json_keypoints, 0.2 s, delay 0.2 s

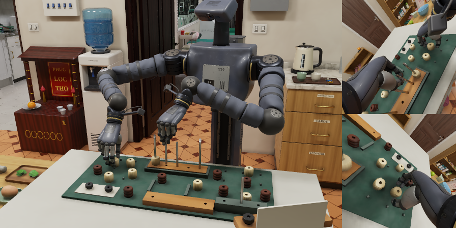R 578 -247 38, 0 0 -100, 98 19 0, 41, tips 15 18 125, 23 75 125, 6 74 125, -10 40 66, -21 39 60. L 524 -53 126, 8 -3 -100, -94 32 -8, 0, tips 15 -37 124, 16 -55 125, 7 -45 63, -10 -43 56, -22 -41 51. Base. Camera 1492 432 630, -85 -40 -35, -43 90 -2
{"right": {"points": [578.4, -246.8, 158.1, 548.2, -252.8, 38.1, 608.5, -241.0, 38.1], "thumb": [15.2, 18.4, 124.5], "index": [23.3, 75.3, 125.1], "middle": [6.1, 74.3, 125.3], "ring": [-9.9, 40.2, 66.3], "little": [-21.0, 38.7, 60.0]}, "left": {"points": [515.1, -49.3, 245.8, 514.8, -49.3, 125.3, 533.7, -55.7, 127.0], "thumb": [14.7, -37.3, 124.3], "index": [16.3, -55.2, 125.4], "middle": [6.7, -44.8, 62.8], "ring": [-10.3, -43.0, 55.7], "little": [-21.8, -41.4, 50.8]}, "base": [0.0, 0.0, 0.000]}

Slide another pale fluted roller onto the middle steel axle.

{"right": {"points": [578.8, -247.1, 156.1, 554.8, -251.9, 36.1, 602.8, -242.4, 36.1], "thumb": [15.1, 24.9, 124.6], "index": [23.3, 68.7, 125.1], "middle": [6.0, 66.6, 125.3], "ring": [-9.9, 40.3, 66.3], "little": [-20.7, 38.6, 60.1]}, "left": {"points": [515.1, -49.7, 237.5, 514.5, -49.7, 117.1, 533.9, -56.3, 118.7], "thumb": [17.7, -48.3, 120.3], "index": [18.1, -44.3, 121.3], "middle": [6.7, -44.8, 62.7], "ring": [-10.6, -43.4, 55.5], "little": [-21.4, -41.4, 50.7]}}
